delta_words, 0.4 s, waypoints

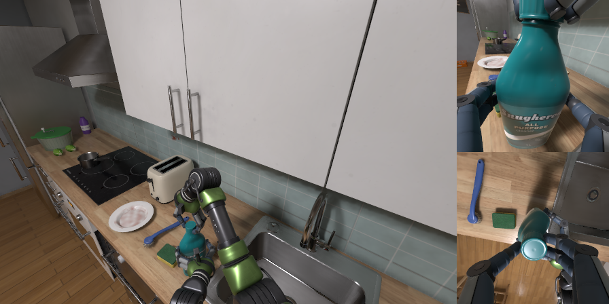R -136 588 536, 0 100 0, 93 0 -36, 30, tips 0 -23 145, 12 24 146, -12 23 145. L -133 696 534, -37 23 90, 92 0 38, 91, tips 0 54 145, 12 -54 147, -12 -55 146. Camera 1743, 0 47 88, 100 0 0

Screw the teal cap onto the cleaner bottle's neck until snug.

R right 1 down 1 cw 10 close 15t500520493i500482494m500484495 L right 2 away 3 ccw 17 close 15t500474499i500521500m500523500
